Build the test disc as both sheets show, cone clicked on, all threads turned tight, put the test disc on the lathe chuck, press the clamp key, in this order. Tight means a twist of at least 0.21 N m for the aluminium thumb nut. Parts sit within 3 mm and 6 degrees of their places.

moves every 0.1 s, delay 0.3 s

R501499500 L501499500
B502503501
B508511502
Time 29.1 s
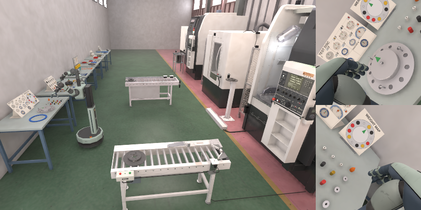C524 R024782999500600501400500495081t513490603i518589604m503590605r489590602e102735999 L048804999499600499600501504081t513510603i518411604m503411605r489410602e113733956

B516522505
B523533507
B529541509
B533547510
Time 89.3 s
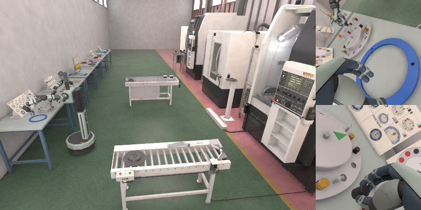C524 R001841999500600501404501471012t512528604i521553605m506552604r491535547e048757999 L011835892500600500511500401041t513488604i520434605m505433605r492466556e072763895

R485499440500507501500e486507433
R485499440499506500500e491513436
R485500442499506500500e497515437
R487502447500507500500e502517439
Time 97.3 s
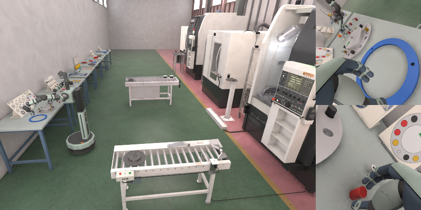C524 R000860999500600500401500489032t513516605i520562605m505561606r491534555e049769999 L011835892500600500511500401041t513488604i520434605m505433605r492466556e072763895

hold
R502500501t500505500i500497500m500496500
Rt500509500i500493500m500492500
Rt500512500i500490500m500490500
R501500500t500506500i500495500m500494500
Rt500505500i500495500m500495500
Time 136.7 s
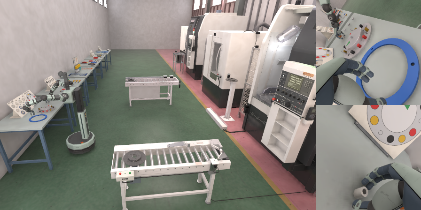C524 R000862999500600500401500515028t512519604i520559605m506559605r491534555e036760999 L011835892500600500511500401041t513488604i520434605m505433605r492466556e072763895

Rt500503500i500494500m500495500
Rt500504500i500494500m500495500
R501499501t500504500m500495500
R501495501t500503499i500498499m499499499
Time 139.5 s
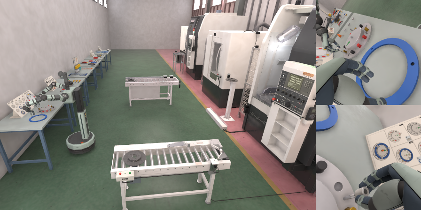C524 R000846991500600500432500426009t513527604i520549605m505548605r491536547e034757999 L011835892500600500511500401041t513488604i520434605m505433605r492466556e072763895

hold
R500498501
R500498502
hold
hold
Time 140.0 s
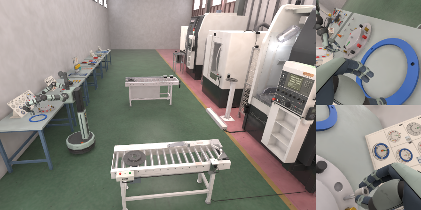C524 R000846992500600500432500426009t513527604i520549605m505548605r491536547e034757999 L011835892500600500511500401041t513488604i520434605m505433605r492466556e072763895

hold
R500503501
R499508501
R499513501
R500515501
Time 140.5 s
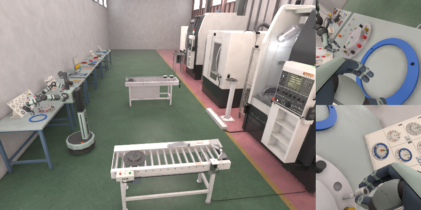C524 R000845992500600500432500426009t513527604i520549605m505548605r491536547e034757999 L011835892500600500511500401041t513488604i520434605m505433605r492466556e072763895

R501516501
R502517501
R501515501
R501512501
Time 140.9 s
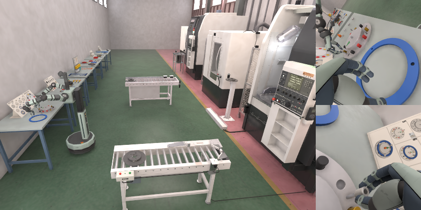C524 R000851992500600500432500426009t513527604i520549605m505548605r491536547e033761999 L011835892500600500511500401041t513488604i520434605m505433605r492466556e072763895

R501509501
R501506501
Rt501516495m500494498
hold
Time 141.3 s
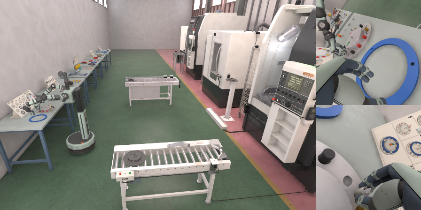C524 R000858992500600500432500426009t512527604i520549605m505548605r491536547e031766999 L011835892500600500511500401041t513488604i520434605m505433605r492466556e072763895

hold
hold
R501500501t501512496i499493497m500495498
Rt500504499i500497499m500498499
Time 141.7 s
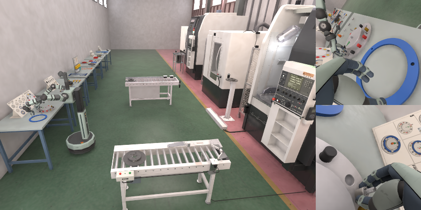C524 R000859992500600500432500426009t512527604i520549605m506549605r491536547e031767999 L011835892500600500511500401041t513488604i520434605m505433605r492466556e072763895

Rt500499500i500501500m500501500
hold
Ri499501500m500501500
Rt500499500i499501500m500501500
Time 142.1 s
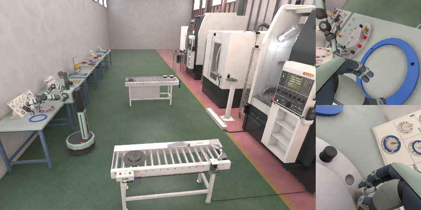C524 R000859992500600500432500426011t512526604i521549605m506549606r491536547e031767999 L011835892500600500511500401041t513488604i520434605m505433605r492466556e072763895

R502494502t500497500i500503500m500503500
R502487502t501494500i500508500m500508500r500499502
R501477501t501495500i500506500m500507500r500499504
R501468503t501498500m500504500r500499504
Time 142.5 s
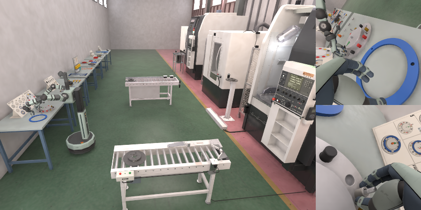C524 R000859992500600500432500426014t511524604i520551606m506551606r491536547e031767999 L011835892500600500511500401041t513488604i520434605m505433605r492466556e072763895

R500462516t501501500r500499505e506477515
R500462531r500499504e507476525
R499476547r500499504
R498491559t500501500
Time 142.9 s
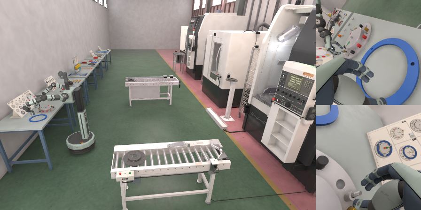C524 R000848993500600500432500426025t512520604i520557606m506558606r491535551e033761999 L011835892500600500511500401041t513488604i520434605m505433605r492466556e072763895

R497498564
R497500564
R497500564
R498499564
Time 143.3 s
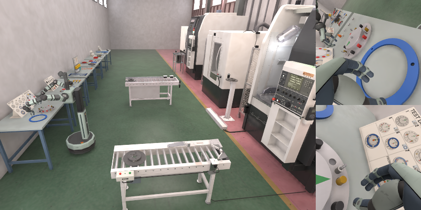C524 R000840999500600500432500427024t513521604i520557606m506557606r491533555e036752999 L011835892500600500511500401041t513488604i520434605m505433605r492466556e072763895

R497499564
R497499564500501500500
R498500564
R497500564
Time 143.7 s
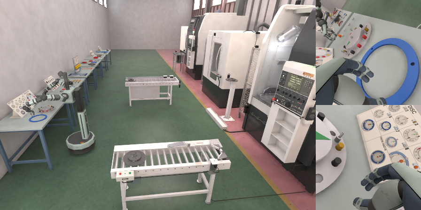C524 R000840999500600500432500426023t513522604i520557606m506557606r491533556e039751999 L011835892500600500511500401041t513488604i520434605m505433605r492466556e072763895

R497500564
R498500562
R499504553
R499508542
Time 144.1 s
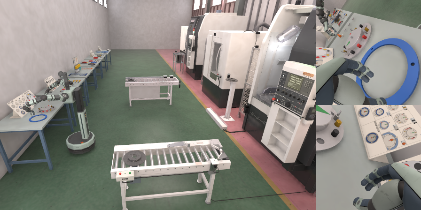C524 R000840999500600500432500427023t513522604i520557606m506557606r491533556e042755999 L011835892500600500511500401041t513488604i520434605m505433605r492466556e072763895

R499512525
R500514511500501500500
R501509503
hold
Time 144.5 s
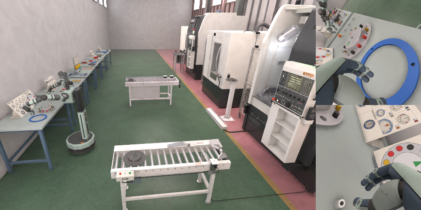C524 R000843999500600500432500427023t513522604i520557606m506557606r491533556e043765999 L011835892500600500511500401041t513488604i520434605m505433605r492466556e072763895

hold
hold
hold
R501499498
hold
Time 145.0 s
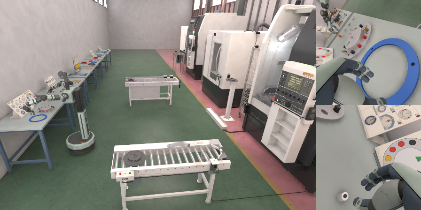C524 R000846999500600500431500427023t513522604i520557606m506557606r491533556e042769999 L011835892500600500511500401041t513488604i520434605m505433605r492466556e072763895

R502499499
hold
hold
R502508500t500498500i500501500m500501500
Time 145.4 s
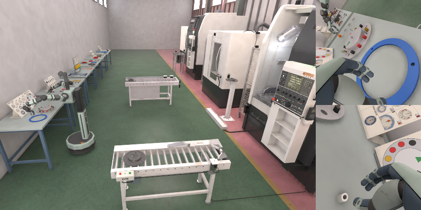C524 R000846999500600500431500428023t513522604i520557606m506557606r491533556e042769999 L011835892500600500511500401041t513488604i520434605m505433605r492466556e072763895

R502518500t500496500i500504500m500504500
R502524500
R501525500
R501522500
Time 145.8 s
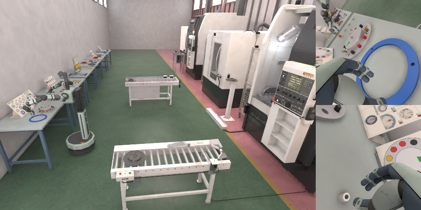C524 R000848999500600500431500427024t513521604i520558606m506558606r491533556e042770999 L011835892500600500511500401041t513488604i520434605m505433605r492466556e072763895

R502517500
R502512500
R501508500
hold
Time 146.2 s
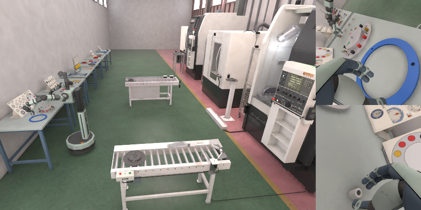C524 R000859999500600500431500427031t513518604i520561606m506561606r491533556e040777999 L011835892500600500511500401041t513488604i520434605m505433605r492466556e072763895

R502501500
hold
R502499500
Rt500502500i500497500m499497500
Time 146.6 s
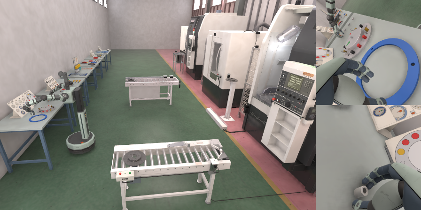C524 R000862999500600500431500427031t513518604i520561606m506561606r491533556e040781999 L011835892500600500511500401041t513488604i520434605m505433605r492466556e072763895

R502499499t500505500i500494500m499494500
R502500499t500505500i500494500
Rt500505500i500494499m500494499
Rt500504500i500494499m500494499
Rt500504500i500494500m500494500
Rt500504500
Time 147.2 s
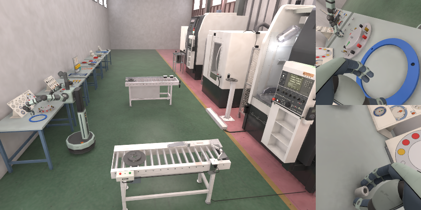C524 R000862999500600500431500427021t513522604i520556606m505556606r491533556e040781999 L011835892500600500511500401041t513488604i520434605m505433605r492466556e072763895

Rt500504500i500496500m500496500
Rt500503499i500499499m500499499
R502496500t501510497i499496498m500496498r500501498
R502491500t501516494i498493497m500494496r500500497
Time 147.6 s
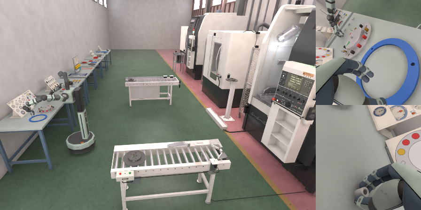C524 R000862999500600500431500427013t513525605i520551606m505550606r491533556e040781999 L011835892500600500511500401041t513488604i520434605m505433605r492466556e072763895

R502482500t501516494m500493496
R502473498500499500500i499491497m500492496r500500498
R504465494500495500500i499491497m500492497r500500498
R508462486500491500500r500500498
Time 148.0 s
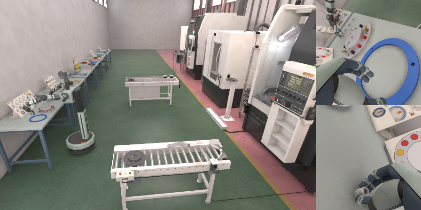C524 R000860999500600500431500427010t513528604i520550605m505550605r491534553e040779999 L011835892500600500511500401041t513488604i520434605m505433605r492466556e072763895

R517471469500487500500r500500498
R526484452500483500500e504469489
R529493444500482500500t502515495r500501498e503473486
R530497443501482500500
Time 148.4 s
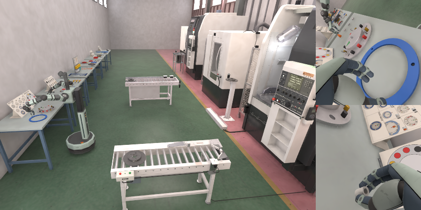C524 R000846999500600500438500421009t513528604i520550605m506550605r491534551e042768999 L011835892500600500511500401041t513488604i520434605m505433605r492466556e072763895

R530499444500482500500
R530500444500482500500r500501498
R530500444500482500500
R530499444500482499500
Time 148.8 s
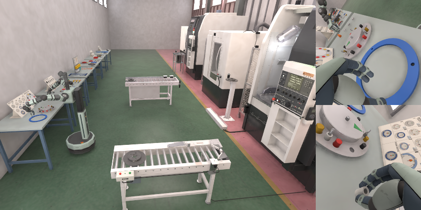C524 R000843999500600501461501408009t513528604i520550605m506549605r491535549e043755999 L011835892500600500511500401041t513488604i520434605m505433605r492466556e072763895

R530499444499482499500
R530500444499482500500
R530500445500482500500
R530499445500482500500
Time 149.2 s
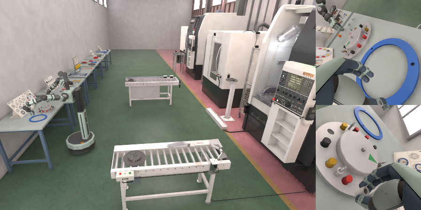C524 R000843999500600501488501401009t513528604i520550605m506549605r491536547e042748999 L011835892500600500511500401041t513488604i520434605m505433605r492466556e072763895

R530499445500482500500
R530500446500482500500
R527500450499482500500
R524499455499483500500
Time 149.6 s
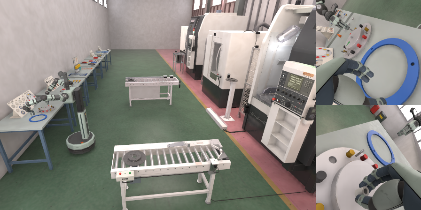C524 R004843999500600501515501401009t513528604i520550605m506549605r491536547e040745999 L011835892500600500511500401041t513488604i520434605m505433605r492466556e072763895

R520500463500485500500
R517502471500489500500
R511505482499494500500
R506507491
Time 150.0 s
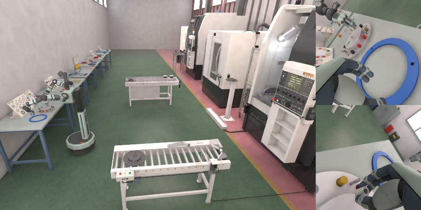C524 R016843990500600501543501410009t513528604i520550605m506549605r491536547e040747999 L011835892500600500511500401041t513488604i520434605m505433605r492466556e072763895

R503505497
hold
hold
Rt503515495r500501499
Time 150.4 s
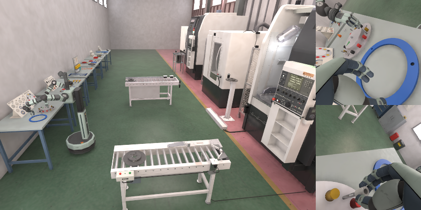C524 R019846985500600500548500412009t513528604i520550605m506549605r491536547e039749999 L011835892500600500511500401041t513488604i520434605m505433605r492466556e072763895

hold
hold
R501499502
R500499503e497503504
hold
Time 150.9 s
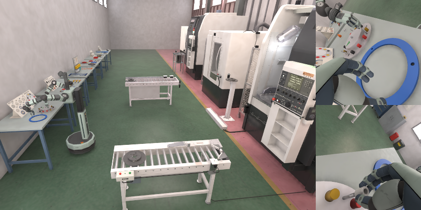C524 R019846984500600500548500412009t514527604i520550605m506549605r491536547e039749999 L011835892500600500511500401041t513488604i520434605m505433605r492466556e072763895

hold
hold
hold
R502503499
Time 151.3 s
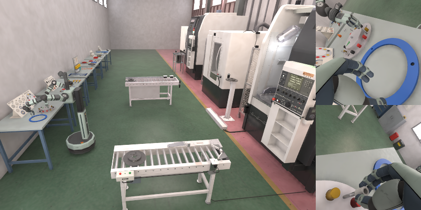C524 R019846985500600500548500412009t514527604i520550605m506549605r491536546e039749999 L011835892500600500511500401041t513488604i520434605m505433605r492466556e072763895

R503507498
R502512499
R501515501
R501516501
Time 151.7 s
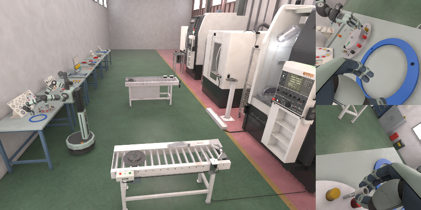C524 R019847984500600500548500412009t514527604i520550605m506549605r491536546e039750999 L011835892500600500511500401041t513488604i520434605m505433605r492466556e072763895

R501516501
R501514501
R501511501
R501508501
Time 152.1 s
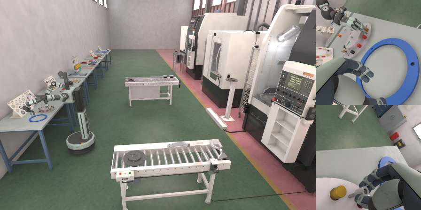C524 R019854984500600500548500412009t514527604i520550605m506549605r491536546e037754999 L011835892500600500511500401041t513488604i520434605m505433605r492466556e072763895

R501506501
R501503501
hold
hold
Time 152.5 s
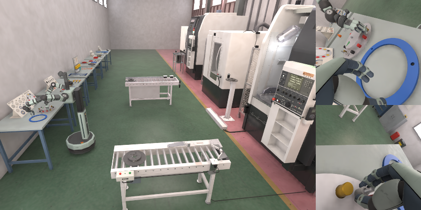C524 R019858984500600500548500412009t514527604i520550605m506549605r491536546e035758999 L011835892500600500511500401041t513488604i520434605m505433605r492466556e072763895

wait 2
R501500501t500508498i499496499m499496499 L503500505
Rt500501500i500499500m500499500 L505501510
Rt500499500i500501500m500501500 L506502513
L508503516
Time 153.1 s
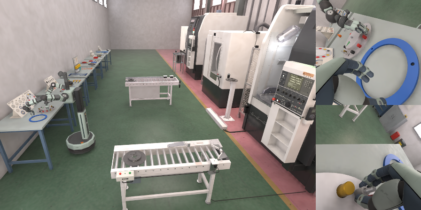C524 R019859984500600500548500412009t514527604i520550605m506549605r491536546e035758999 L011836892500600500511500401041t513488604i520434605m505433605r492466556e072763895

Rt500500499i500501500m500501500 L510504520
Rt500499500i500501500m500501500 L510504522
R501496501t500495500i500506500m500506500 L510505523
R501490501t500492500i500508500m500510500r500499504 L511505523e508504494
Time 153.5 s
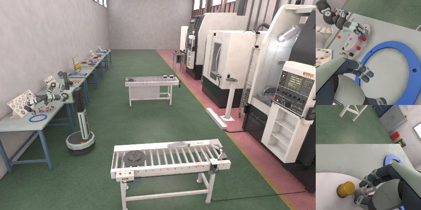C524 R019859984500600500548500412013t514525604i521551605m505550605r491536546e035759999 L014837898500600500511500401041t513488604i520434605m505433605r492466556e075761894

R501483501t499494500m500508500 L511505523500501501500
R502476501500501500500t499498500i499504500r500499504 L511505522
R502467500500507500500r500499505 L510504522500500500500
R500463497500514500500 L510504521
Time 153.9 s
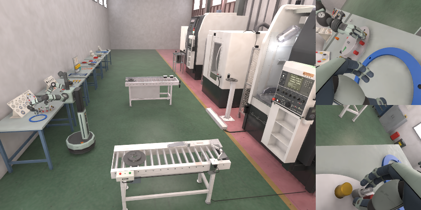C524 R019857984500600500548500412025t514520604i521557605m505557605r491536548e035757999 L018840907500600500511500401041t513488604i520434605m505433605r492466556e080761891

R498475490500517500500r500499504 L509504518
R498491485500517500500 L507503514
R498504489500517500500 L505502511
R499510496500516500500 L503502508
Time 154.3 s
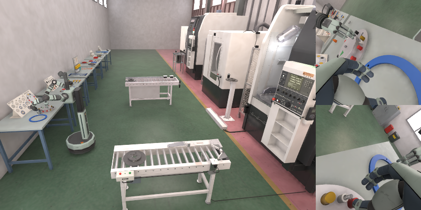C524 R019843983500600500535500406028t513519604i520560605m505560605r491535554e040747999 L022842916500600500511500401041t513488604i520434605m505433605r492466556e083761889

R501508500500510500500 L502500505
L502499503
hold
hold
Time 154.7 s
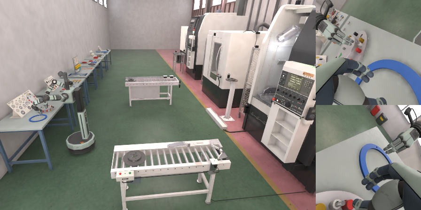C524 R018845978500600500512500401028t513519604i520560605m505560605r491534555e041746999 L023844920500600500511500401041t513488604i520434605m505433605r492466556e084762888

hold
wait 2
L502498502
hold
hold
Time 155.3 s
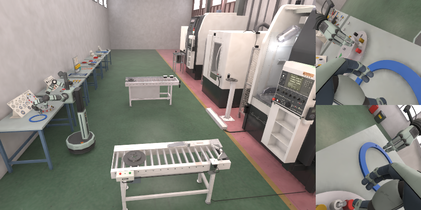C524 R018845978500600500511500401028t513519604i520560605m505560605r491534555e041746999 L024844920500600500511500401041t513488604i520434605m505433605r492466556e085762888

hold
B501501500
B505508500
B513520500
B521532500
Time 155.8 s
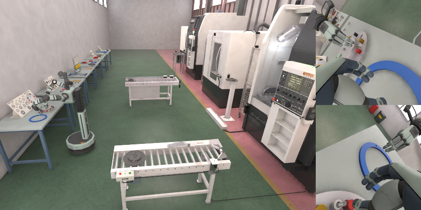C524 R018845978500600500511500401028t513519604i520560605m505560605r491534555e041746999 L024843920500600500511500401041t513488604i520434605m505433605r492466556e085762888

B527540500
B529543500
B526540500
B520531500
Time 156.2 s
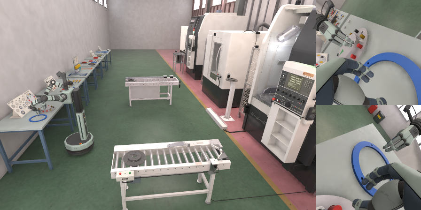C524 R013845969500600500511500401028t513519604i520560605m505560605r491534555e037746999 L019843911500600499511500401041t513488604i520434605m505433605r492466556e080762880

B512517500
hold
hold
hold
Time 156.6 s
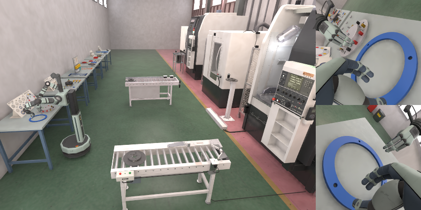C524 R004846950500600501511501401028t513519604i520560605m505560605r491534555e028746999 L009844892500600501511501401041t513488604i520434605m505433605r492466556e072762862

hold
hold
hold
hold
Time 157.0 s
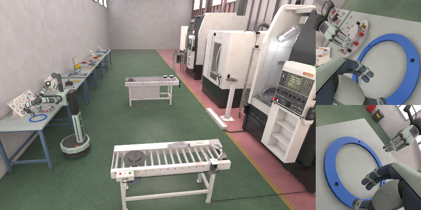C524 R004845952500600500510500401028t513519604i520560605m505560605r491534555e027746999 L010843894500600500511500401041t513488604i520434605m505433605r492466556e071762860

hold
hold
hold
R501504500t500496500i500503500m500503500 L501504500
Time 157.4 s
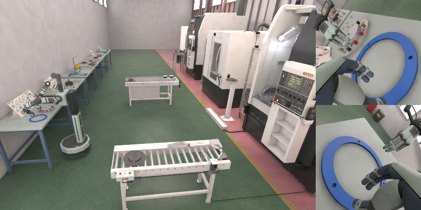C524 R004845950500600501511501401028t513519604i520560605m505560605r491534555e027746999 L010844892500600500511500401041t513488604i520434605m505433605r492466556e071762860

R502509499t500493500i500507500m500507500 L502509500
R502513500 L502513500
R502514500 L502514501
R502517500 L503517501
